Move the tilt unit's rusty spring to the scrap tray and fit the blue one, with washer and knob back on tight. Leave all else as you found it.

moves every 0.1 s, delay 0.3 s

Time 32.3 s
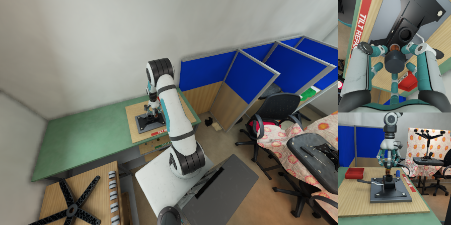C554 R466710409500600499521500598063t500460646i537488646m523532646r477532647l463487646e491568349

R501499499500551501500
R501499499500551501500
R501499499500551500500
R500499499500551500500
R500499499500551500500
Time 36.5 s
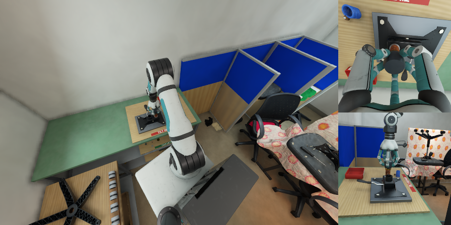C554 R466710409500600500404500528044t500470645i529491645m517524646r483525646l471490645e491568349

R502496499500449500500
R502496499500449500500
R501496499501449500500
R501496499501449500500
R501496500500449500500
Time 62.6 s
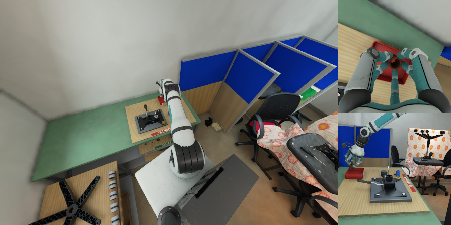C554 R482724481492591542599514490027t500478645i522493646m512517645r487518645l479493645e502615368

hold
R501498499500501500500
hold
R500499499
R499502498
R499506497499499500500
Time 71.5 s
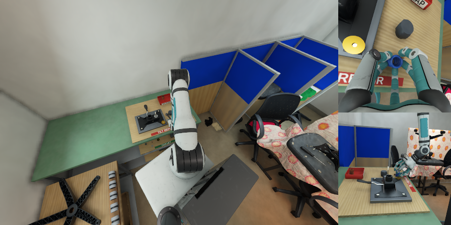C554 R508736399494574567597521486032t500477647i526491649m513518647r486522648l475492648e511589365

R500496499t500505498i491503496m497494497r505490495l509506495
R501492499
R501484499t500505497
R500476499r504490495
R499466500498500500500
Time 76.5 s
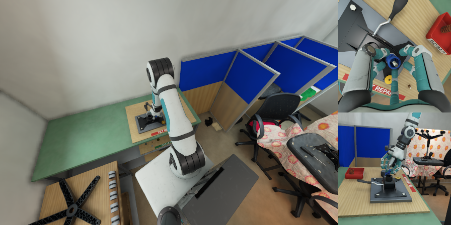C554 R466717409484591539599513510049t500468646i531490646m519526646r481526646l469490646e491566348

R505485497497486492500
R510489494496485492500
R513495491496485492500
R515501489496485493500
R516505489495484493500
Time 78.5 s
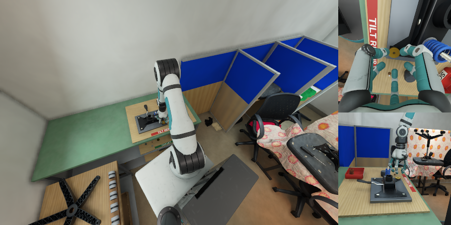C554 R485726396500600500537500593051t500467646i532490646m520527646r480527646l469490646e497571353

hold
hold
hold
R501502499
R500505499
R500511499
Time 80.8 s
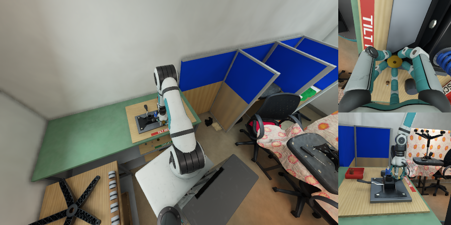C554 R485737396500600500535500594034t500475645i523492645m515520645r485520645l477492645e496580358

R501493499
R500486500500499500500m488485490l521506488
R500478500500498500500
R500474499500494500500
R500473499500488500500
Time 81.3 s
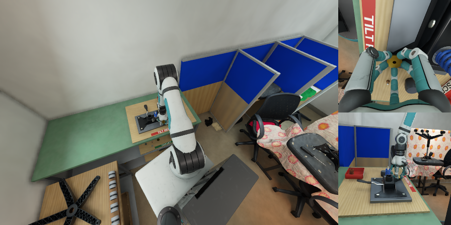C554 R485734396500600500534500594032t500476645i522493645m514519645r485519645l477493646e496578357

R500473500500484500500l518506490
R499474501500482500500t500503499i488505493m495494497r506494496l511504494
R497474503500481500500t500502500i492503496r504495498l508503496
R495478503499484500500t500488507i511497507m508511509r493511508l489497507
R497488501499492500500t500489506i509498505m507510507r494509506l491498505
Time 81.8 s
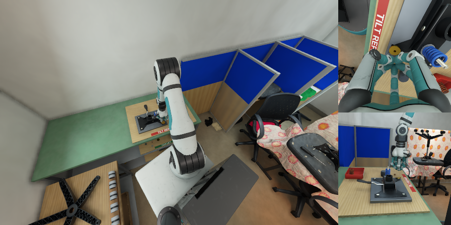C554 R484720396500600500512500599005t500488639i510496640m506507638r494508638l490496640e498567351

R500497500500498500500t500498502i499501500m500501501r500501501l501501500
Rt500498502i504499502m502504502r498504502l495499502
Rt500501500i499501500m499499500r501500500l501500500
R500500498500499500500t500498501i502500501m501501501r499502501l498499501
R499502496500498500500t500494500i506498501m504505501r496505501l494498501
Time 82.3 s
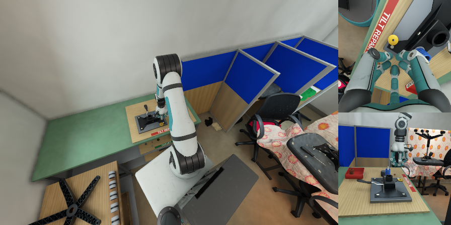C554 R483714397500600500497500600019t500481645i515495644m510513644r490513644l485495644e498563348

R498504493501495500500t500488501i513496502m508511502r492510502l487496502
R498507491501491499500t500488501i514495502m509512502r491511502l486496502
R497509490501488499500m506508501r494508501l490497501
R497511490502485499500i505498500
R498513491502483499500
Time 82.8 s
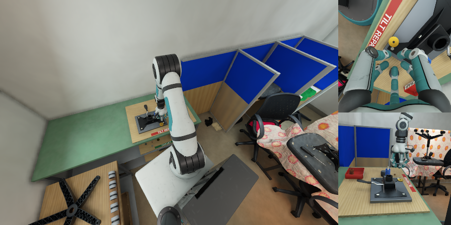C554 R482716395501600500489500599042t500470646i527492647m517523646r483523646l473491646e497564348

R499515494502482499500
R499515497502484499500
R500514498502487499500
R500511499502490499500
R500508499501493499500
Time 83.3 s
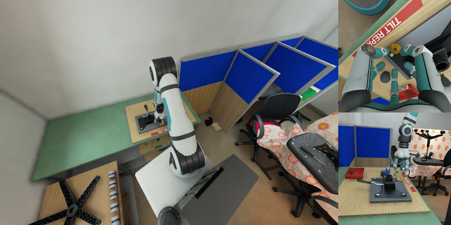C554 R481724391502600504459497591051t500467647i532490647m520527647r480527647l468490647e493568350

R501504499
R501501499500499500500
hold
hold
hold
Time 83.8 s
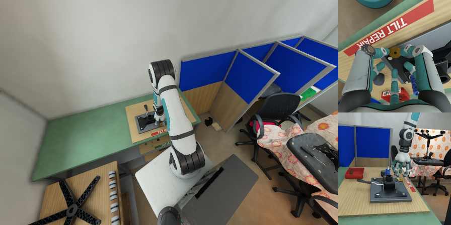C554 R481728391503600506449496586051t500467647i532490647m520527647r480527647l468490647e492571352

hold
R501503499
R500507499500501500500
R500511499501503501500
R500514499501503501500
R500513499
R500510500
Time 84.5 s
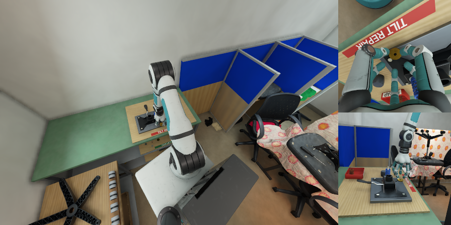C554 R480732391503600506450496587051t500467647i532490647m520527647r480527647l468490647e492574353

R501507499
R501505499
R501503499
hold
hold
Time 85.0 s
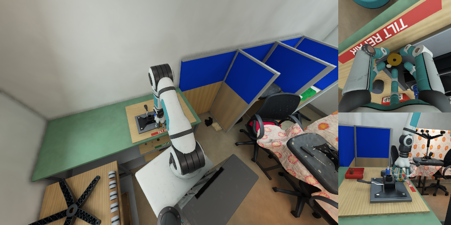C554 R480737391502600507451495587051t500467647i532490647m520527647r480527647l468490647e491578355

Rt500503500i497501500m498497500r502497500l503501500
Rt500507500i494502500m496494500r504494500l506502500
Rt500510500i491503500m494492500r506492500l509503500
Rt500505500i490503500m497495500r503496500l505502500
Rt500505500i495501500m496495500r503496500l505502500
Rt500501499i499500499m498498498r501499499l501500499
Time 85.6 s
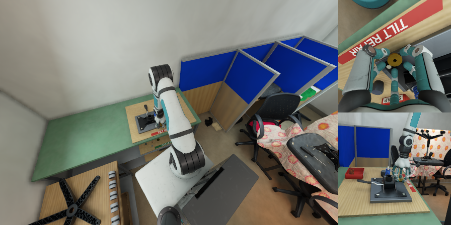C554 R480737391502600506451495587042t500471647i529491647m517524647r483524647l472491647e491579356

Rt500505498i495502497m496494497r504495497l505501498
Rt500506497i493502496m495493495r504494496l507502496
Ri495502498m496493497
Rm497495498r503496499l505502498
Ri496501498m497496498r502497499
R501502499i495502497m496495497r503497498l504501498
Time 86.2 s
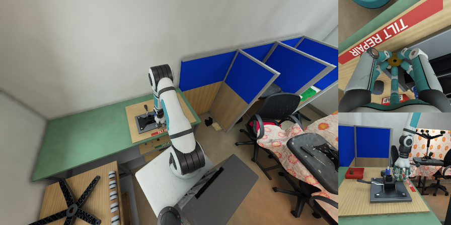C554 R480737391502600507451495587028t500477646i520493645m512518645r487517645l479493645e491578356

Rt500502499i493502497m496494496r504496497l505502498
Rt500503499i492503496m495493496r504495497l506502497
Rr505494497l507502497
hold
hold
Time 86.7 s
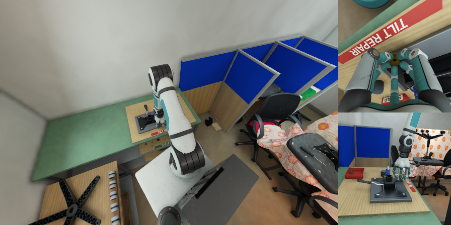C554 R480737391502600507451495587024t500481644i521493645m512517645r488516644l481493644e490578356

R501499499t500500499i495502497m497496497r502498498l503501498
R501495499t500484502i511497501m507509501r493511502l488496502
R501487499t500471503i528491502m518525502r482526503l471491503
R501479499500499500500t500467502i534489502m522530502r478530502l466489502
R500473500501495499500t500476500
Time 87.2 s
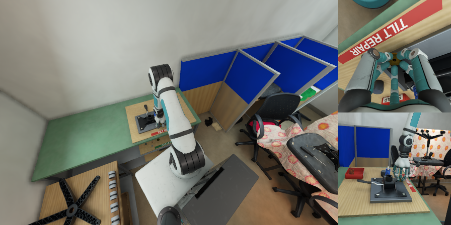C554 R480736391503600506451496587028t500477645i521493644m512517644r488517644l479493644e491578355

R500471500502491499500r492511499
R501473499502491499500
R501478499502492499500t500499500
R501485500501495499500l499500500
R501490500500498500500
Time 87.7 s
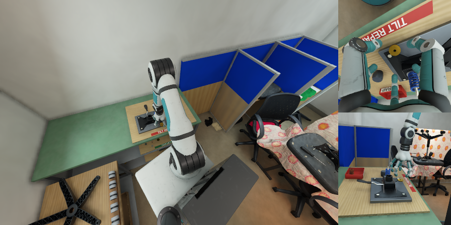C554 R480723391503600509443494582099t500442647i554482646m534547647r466546646l446482646e493566349

R500495500500499500500
hold
hold
hold
Rt500498501i504499501m501501501r499502501l497499501
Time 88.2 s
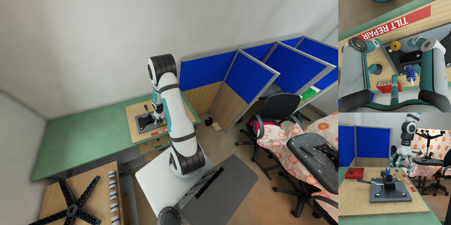C554 R480718391503599510438494578100t500442647i555482646m534547646r466547646l445482646e493563346

Rt500491502i515495501m505508502r494508502l485495501
Rt500482502i538487495m511516502r488516502l462488495
Rt500474500i549484485m515521500r487518501l451484485
Rt500481499i536488486m513517498r487518498l464489486
Rt500487498i521493487m508511498l478493487
Rt500493498i510497492l490497492
Rt500497499
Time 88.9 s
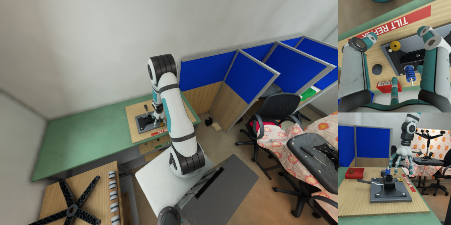C554 R480718391503599510438494578146t500418649i598468640m548566649r453564649l402468640e493563346

hold
Rt500505500m498497500r502497500
Rt500509500m496494500r504494500
Rt500511500m494492500r505492500
Rt500510500m494492500r506492500
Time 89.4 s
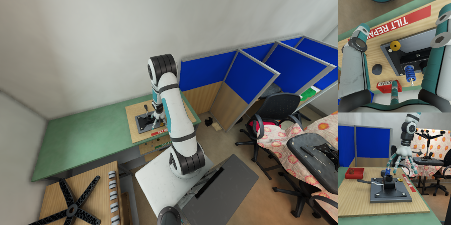C554 R480718391503599510438494578158t500411647i612463629m553572647r448572647l391465633e493563346

Rt500507500m494492500r506492500
Rt500506499m494492499r506492499
Rt500505499m494492499r506491499
Rt500506500m494492500r506491500
Rt500507500m494492500r507491500
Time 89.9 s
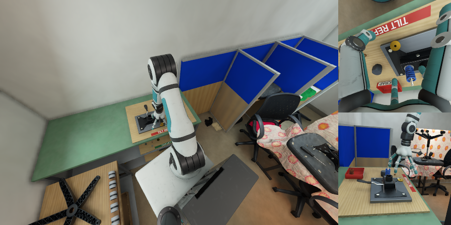C554 R480718391503599510438494578131t500426647i612463629m543559647r457559647l392465633e493563346

Rt500508500m493491500r507491500
Rt500508500m493491500r507491500
Rt500508500m493490500r507491500
Rt500508500m493490500r507491500
Rt500508500m493490497r507490496
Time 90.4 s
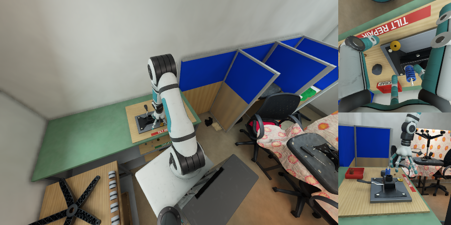C554 R480718391503599510438494578101t500437646i612463629m533546647r467545646l392465633e493563346

Rt500508500m493491493r507490492
Rt500509500m494491490r506491490
Rt500510498m497495494r503496494
Rt500511494m497496494r503496494
Rt500511491m497497495
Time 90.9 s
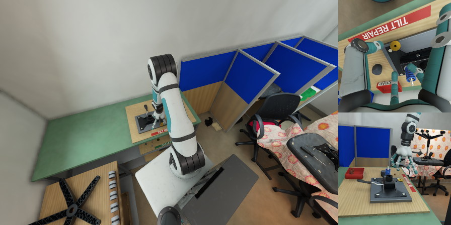C554 R480718391503599510438494578068t500450647i612463629m522531640r478530639l392465633e493563346

Rt500509491
Rm499499498
Rt500503496r500500499
Rt500502498
Rt500502501i499501501m498497498r502497498l496499497
R501500499t500499501i501500500m501500500r501500500l495498496
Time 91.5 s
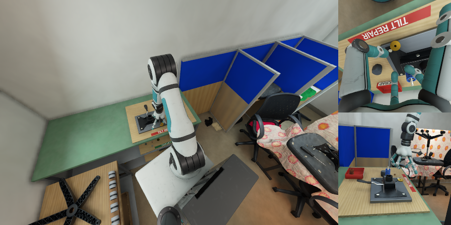C554 R480718391503599510438494578050t500466635i612463629m518526633r481526633l392465633e493563346

Rt500501499m500499500r500499500
R501500500t500500498m501501501r499501501
R501500500t500501498
R501501499t500500499
hold
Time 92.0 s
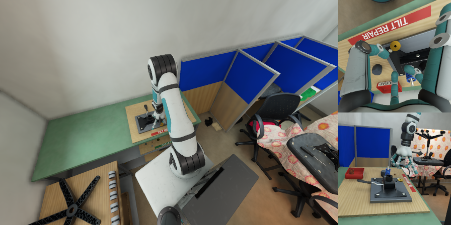C554 R480719391503599510438494578047t500468634i613464629m518525632r482525632l388464630e493563346

R501501499
hold
R501501500
R500501500
R500501499
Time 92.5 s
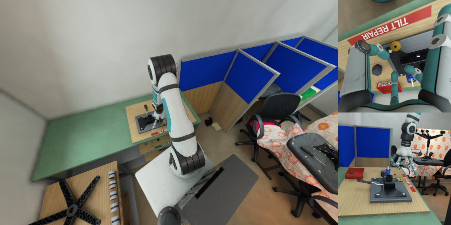C554 R480720391503599510438494578048t500468633i612464630m519526633r481525633l388464630e493564346

R501501499
R501501499
R501501500
R501501500
R501502499
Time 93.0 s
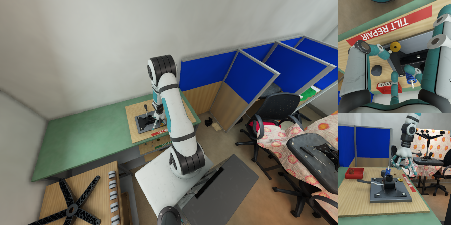C554 R480720391503599510438494578048t500468633i612464630m519526633r481525633l388464630e493564347

hold
R500501499
R501501500
R501502500
R501502499
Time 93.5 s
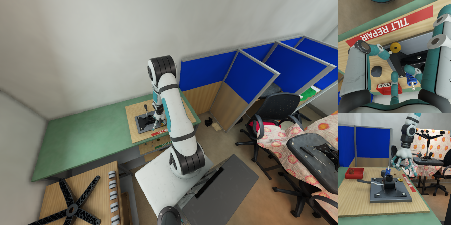C554 R480722391503599510438494578048t500468633i612464630m519526633r481525633l388464630e493565348

R501502499
R501502499
R501502499
R501502499
R501502499
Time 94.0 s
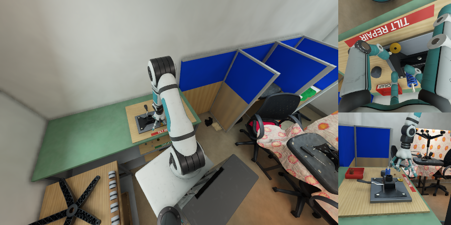C554 R480723391503599510438494578048t500468633i612464630m519526633r481525633l388464630e492566348

R501502499
R500502499
R500502500
R501502500
R501502499
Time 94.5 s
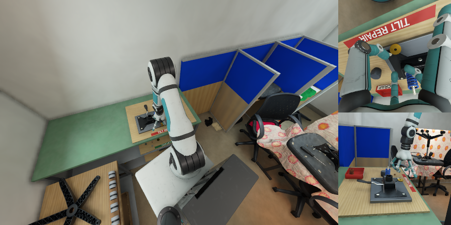C554 R481725391503599510438494578048t500468633i612464630m519526633r481525633l388464630e492568349

R501502499
R501502499
R501502500
R500502500
R500503499
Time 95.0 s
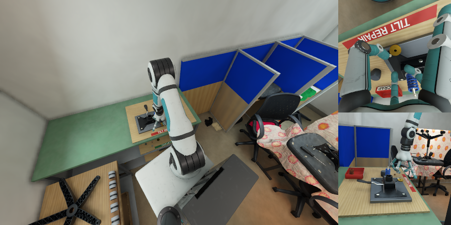C554 R481726391503599510438494578048t500468633i612464630m519526633r481525633l388464630e492569350

R501503499
R501502500
R501503500
R501506499
R501509499
